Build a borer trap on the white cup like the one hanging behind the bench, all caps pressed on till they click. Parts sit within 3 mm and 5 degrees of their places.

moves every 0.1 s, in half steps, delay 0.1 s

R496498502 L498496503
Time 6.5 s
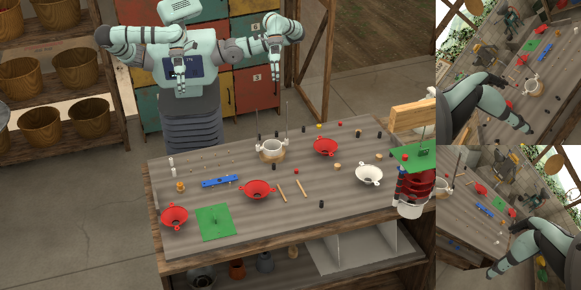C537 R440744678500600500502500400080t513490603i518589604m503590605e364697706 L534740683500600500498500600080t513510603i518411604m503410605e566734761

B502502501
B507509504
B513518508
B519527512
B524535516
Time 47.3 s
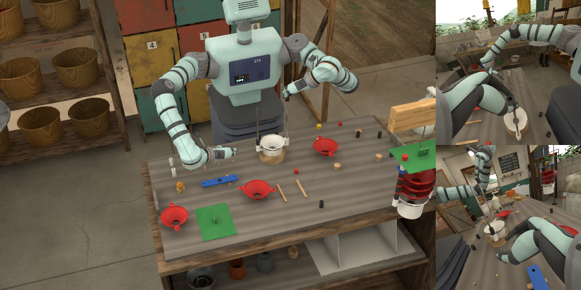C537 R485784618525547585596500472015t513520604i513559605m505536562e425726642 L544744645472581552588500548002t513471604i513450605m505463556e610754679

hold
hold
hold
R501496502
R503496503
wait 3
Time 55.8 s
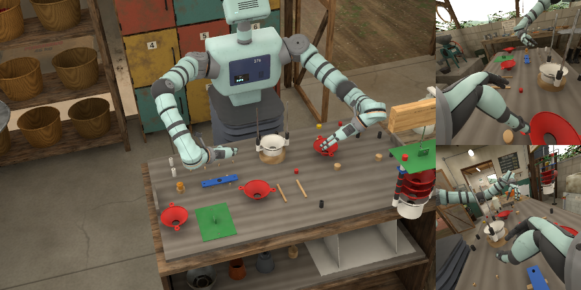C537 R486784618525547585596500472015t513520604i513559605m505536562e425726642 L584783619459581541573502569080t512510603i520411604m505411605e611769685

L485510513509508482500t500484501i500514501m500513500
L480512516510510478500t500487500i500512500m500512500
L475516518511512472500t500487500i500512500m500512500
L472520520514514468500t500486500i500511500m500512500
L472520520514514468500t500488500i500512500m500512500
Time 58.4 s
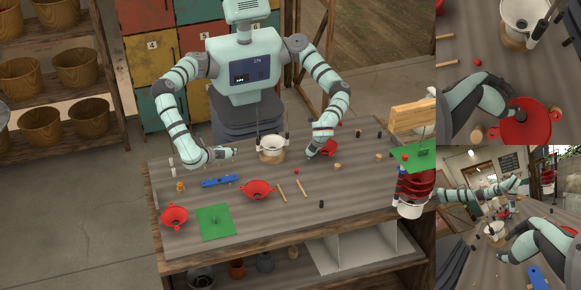C537 R486784618525547585596500472015t513520604i513559605m505536562e425726642 L573806634538564567563429532024t513479604i520442605m505442606e602765677

hold
L501498502
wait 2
Lt500499500i500502500m500504499
L501496504t500497500i500504500m500506499
Li500504500
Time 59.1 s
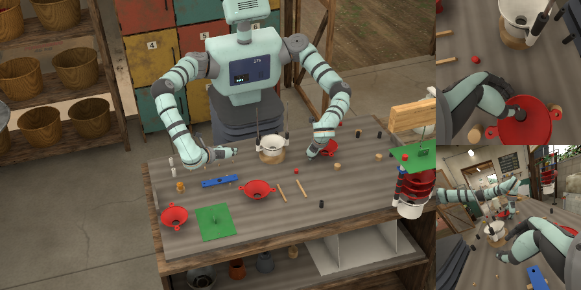C537 R486784618525547585596500472015t513520604i513559605m505536562e426726642 L574807635538564567563429532023t513478604i520443605m505443605e603766678

Lt500497500i500504500m500504500
Lt500497500i500504500m500504500
Li500504500m500504500
Lt500497500i500504500m500504500
Lt500497500i500505500m500504500
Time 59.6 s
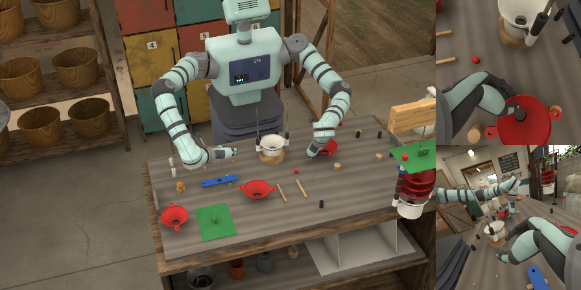C537 R486784618525547585596500472015t513520604i513559605m505536562e426726642 L574807635538564567563429532011t513474604i520450605m505451605e603766678

Lt500497500i500505500m500504500
Lt500497500i500505500m500504500
Lt500497500i500505500m500504500
Lt499497500
Lt499497500m500502500
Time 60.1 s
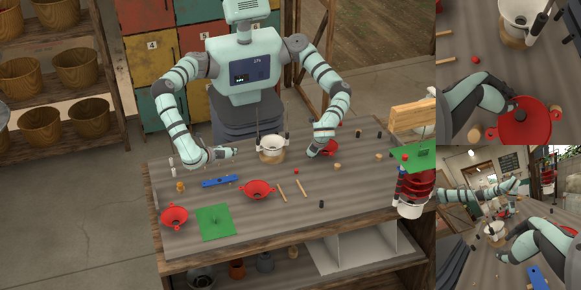C537 R486784618525547585596500472015t513520604i513559605m505536562e425726642 L574807635538564567563429532001t513470604i520456606m505457605e603765678

Lt500496500
Lt500498499i499502499
Lt501495498i499504498m500503498
Lt501492497i498505498m500505497
hold
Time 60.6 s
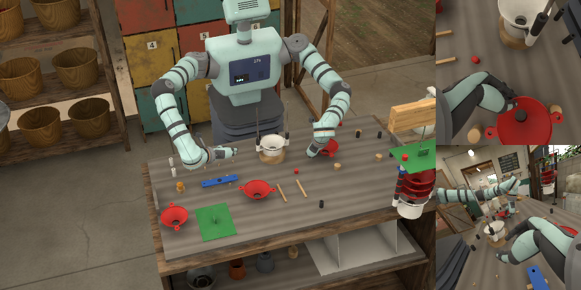C537 R486784618525547585596500472015t513520604i513559605m505536562e425726642 L574807635538564567563429532000t513468604i520458605m505457605e603766678

Li499504499
hold
hold
hold
hold
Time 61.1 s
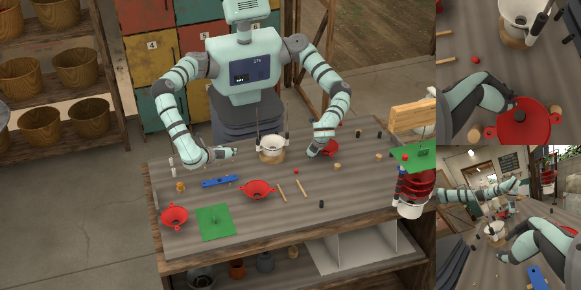C537 R486784618525547585596500472015t513520604i513559605m505536562e425726642 L574807635538564567563429532000t513468604i520459605m506458605e603766678

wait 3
L500494502
L500488502
L501478502
L499460504500496500500
L497444503500490500500
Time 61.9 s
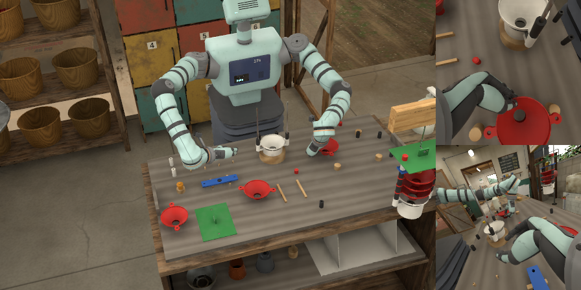C537 R486784618525547585596500472015t513520604i513559605m505536562e425726642 L574805635538564567563430532000t513468604i520459605m506458605e604764678

L494436501500480500500
L490434500500470500500
L485432501500466500500
L485434501500464500500
L488434499500464500500
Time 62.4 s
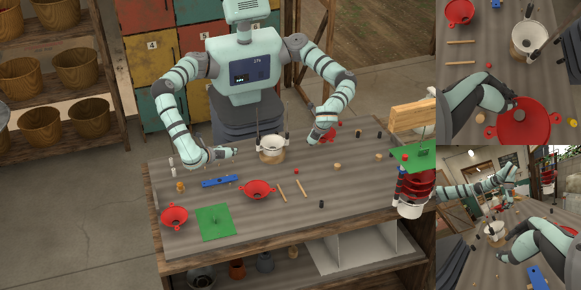C537 R486784618525547585596500472015t513520604i513559605m505536562e425726642 L571790635526564572557429543000t513468604i520459605m506458605e608751677

L487434501500464500500
L487434501502464500500e505464503
L487434501502464500500
L487434501500466500500
L485436502500466500500
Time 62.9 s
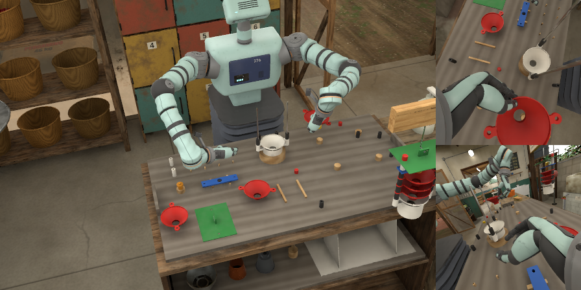C537 R486784618525547585596500472015t513520604i513559605m505536562e426726642 L566771634497564577536429560000t513468604i520459605m506458605e611739678

L485434502500464500500
L485434502500464500500
L485434502500464502500
L485436502500464500500
L484438504500466500500
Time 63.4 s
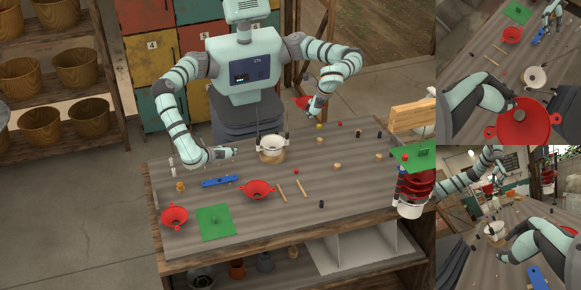C537 R486784618525547585596500472015t513520604i513559605m505536562e426726642 L562755634475564572517429569000t513468604i520459605m506458605e613727682

L481442503500466500500
L470454503500466500500e495480503
L458468502500464500500e495486503
L448482502500464502500
L440492502500466502500
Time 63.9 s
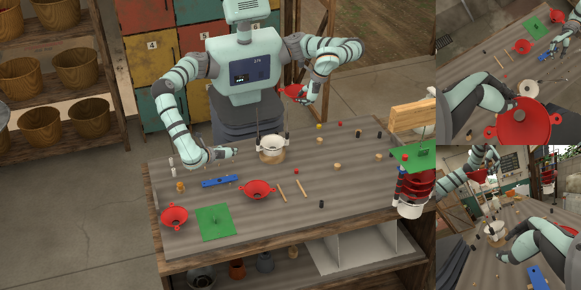C537 R486784618525547585596500472015t513520604i513559605m505536562e426726642 L554741633452564560493429570000t513468604i520459605m506458605e613718684

L438500501500466500500
L440508502500466500500
L456526502500472500500
L475540502500482500500
L489536503498490501500
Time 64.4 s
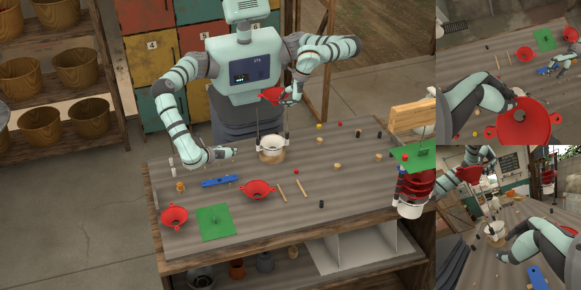C537 R486784618525547585596500472015t513520604i513559605m505536562e426726642 L537742632435564541471429564000t513468604i520459605m506458605e610716682

L495522503498494501500
L499510504500498500500t502492498i499503499
hold
hold
hold
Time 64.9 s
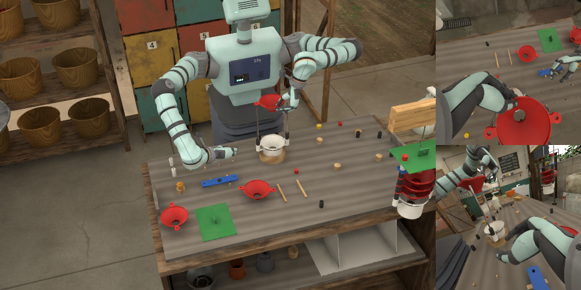C537 R486784618525547585596500472015t513520604i513559605m505536562e426726642 L535749632432564536466429562000t513468604i520459605m506458605e610718682

L502502500501498502500
L504506499501496502500
L505506497501496502500
L504506499501496502500
L501506502501498502500
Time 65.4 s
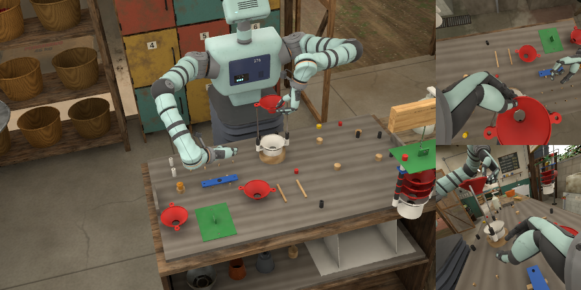C537 R486784618525547585596500472015t513520604i513559605m505536562e426726642 L535750631431563535466428561000t513468604i520459605m506458605e611720682

L501508502
L501508502
L501508504
L501510504
L501510502
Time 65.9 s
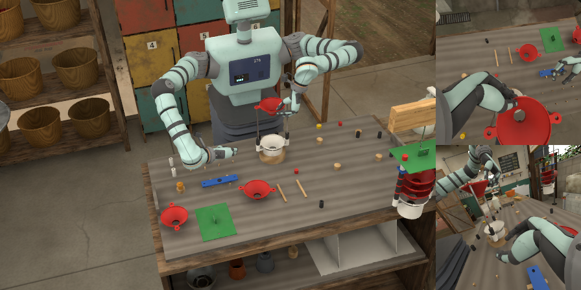C537 R486784618525547585596500472015t513520604i513559605m505536562e426726642 L535753631430562535466427560000t513468604i520459605m506458605e612721682

L501510502
L500508502
hold
hold
hold
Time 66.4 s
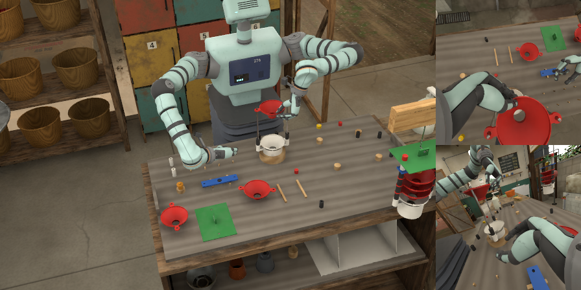C537 R486784618525547585596500472015t513520604i513559605m505536562e426726642 L535756631430562535466427560000t513468604i520459605m506458605e612723682

L501508504
L501522504t501492497i499503499m499503499
L501536502
L501552502
L501566502
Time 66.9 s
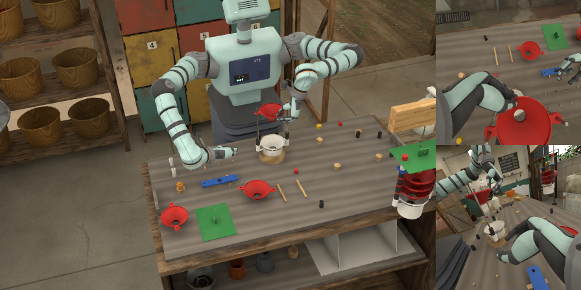C537 R486784618525547585596500472015t513520604i513559605m505536562e426726642 L535761631430562535466427560000t513467604i520458605m505458605e613726681

L501576502e505556495
L501578502
L501576502
L499564504
L499550504
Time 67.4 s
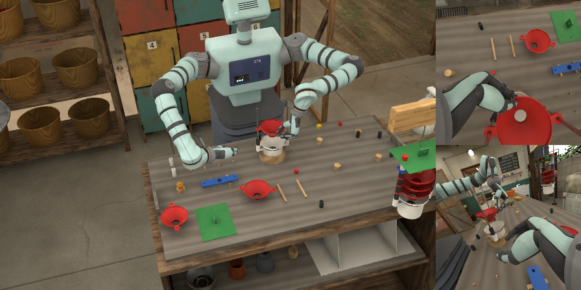C537 R486784618525547585596500472015t513520604i513559605m505536562e425726642 L535780631430562535466427560000t513467604i520459605m505458605e614739681

L501532502
L501516502
L501506502
hold
hold
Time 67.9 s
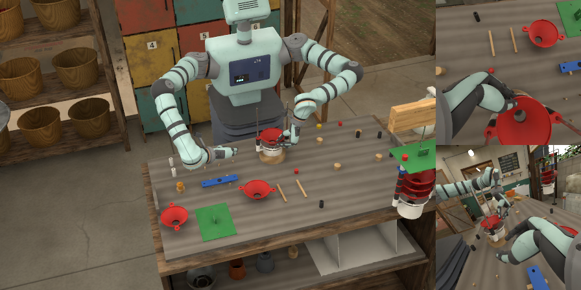C537 R486784618525547585596500472015t513520604i513559605m505536562e425726642 L535791631430562535466427560000t513467604i520458605m505458605e614744681

hold
R499496520t500498500i500502500 Lt500496498i500501499m500502499
R500496541500502500500 L500498502t501500500i500499500m500501500
R502498560500504500500e475472517 Lt500501500m500499500e495502497
R504500577500504500500 L501494504t500501500i500497501m500498500
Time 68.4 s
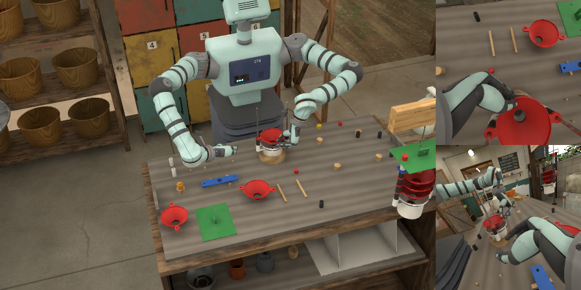C537 R486784621525547585596500471016t513519604i513560605m505536562e423724644 L535791631430562535466427560000t513468604i520459605m505458605e614744681

R508500591500506500500 L501492502t500501500i501495501m500497500
R511502597500510500500 L502492499t500502500m500496500
R514506600500512500500 L505490495t500508500i500487500m500490500
R521512598500510500500 L508484492t500507500m500490500
R533530582500512500500 L518474486t500504500
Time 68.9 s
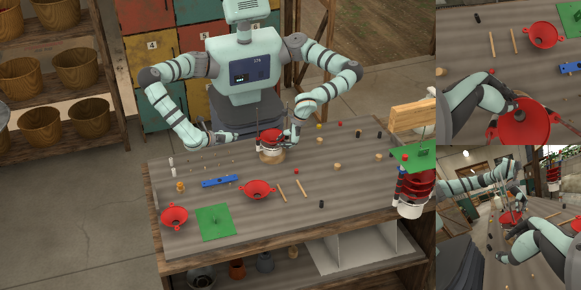C537 R488785646532547582593500463018t513518604i513561605m505536562e412717652 L536790631430562535466427560006t513472604i520455606m505453605e614743681

R548548563500514500500 L531468485
R558560539500514500500 L556472499i500499500
R563568520500512500500 L580480520
R559562512500512500500 L589486532
R551552509500510500500 L590488537
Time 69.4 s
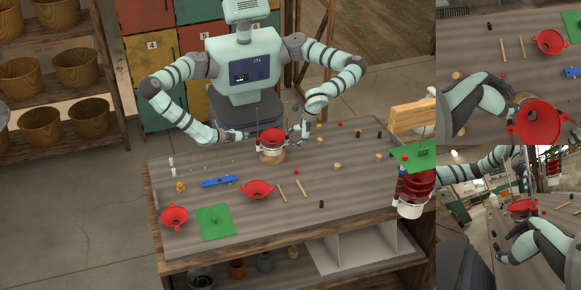C537 R502799660541547578588500453018t513518604i513561605m505536562e413729648 L548784629430562535466427560018t513477604i520445606m505445605e620740686

R536538505498508500500 L588490536500500500500
R523526506498506500500 L584494533
R512512503 L573498528
L562502524
L545504517
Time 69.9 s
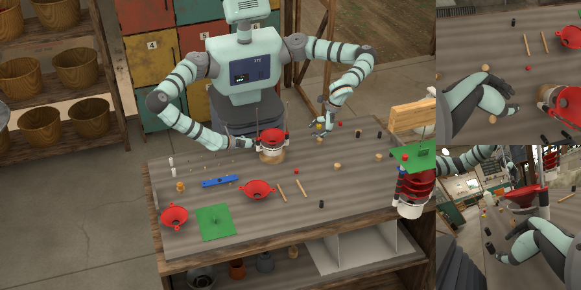C537 R511809662546547576586500448018t513518604i513561605m505536562e417741644 L569782638429562534466428560018t513477604i520445606m505445605e632738702

L530504514
L515502508
hold
hold
L498496501
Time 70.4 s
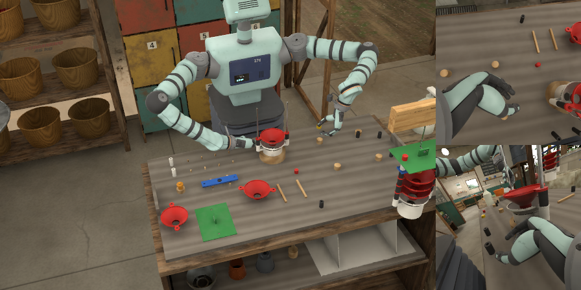C537 R511809661546547575585500448018t513518604i513561605m505536562e417741644 L579784641429562535466427560018t513477604i520445606m505445605e635738708

hold
hold
hold
L498496501
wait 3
R503500511
R507502520
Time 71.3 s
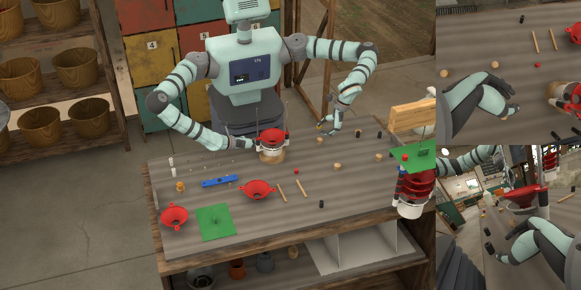C537 R511809661546547575585500448018t513518604i513561605m505536562e417741644 L578783641430562535466427560018t513477604i520445606m505445605e635738707

R512502528
R517502531
R515502531
R512500526
R510500519
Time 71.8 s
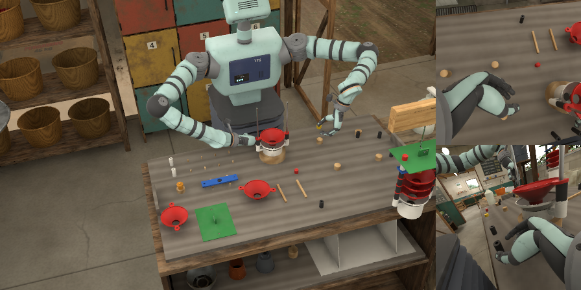C537 R514810668546547575585500448018t513518604i513561605m505536562e418746644 L578783641430562535466427560018t513477604i520445606m505445605e635738707

R507500512
hold
R499498504
hold
hold
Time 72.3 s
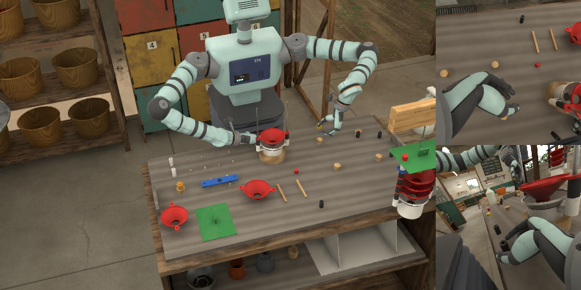C537 R516811671546547575585500448018t513518604i513561605m505536562e418749645 L578783641430562535466427560018t513477604i520445606m505445605e635738707

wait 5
Lt500501500i500498500m500501500
Lt499508502i499490502m500506497
Lt500520502i498478502m499517480
Lt500526500i496472499m500518465
Lt500526497i494476496m500511467
Lt500517497
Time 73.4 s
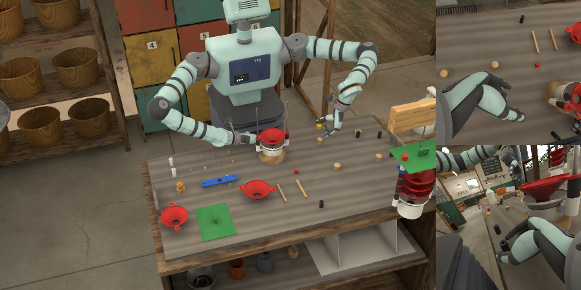C537 R516811671546547575585500448018t513518604i513561605m505536562e418749645 L578783641430562535466427560043t513497606i517420607m504464578e635738707

Lm501499490
hold
hold
Rt500505500i499496500 L492502506496504501500t500492501i499505501
Rt500511500i500490500 L486506513491508504500t500489501i499511501m500500499
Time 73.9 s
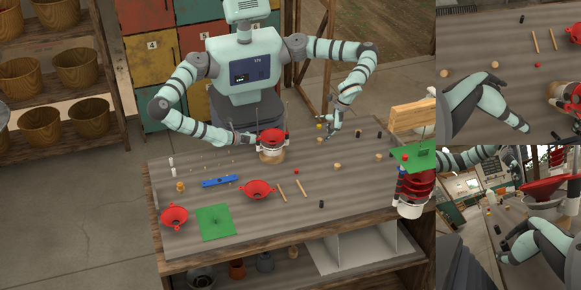C537 R516811671546547575585500448018t513518604i513561605m505536562e418749645 L578784641430562535466428560060t512510604i513411604m505463563e635738707

Rt500511500i500489500 L481508520488512507500t500487501i500511501
Rt500501500i500498500 L475512525483516510500t500489500i500512500
Rt501504499i501495499m500500498 L470516528479520511500t500489500i500513500
Rm500500497 L468518531479524511500t500489500i500513500
Rt500505499 L466518531476524513500t500493500
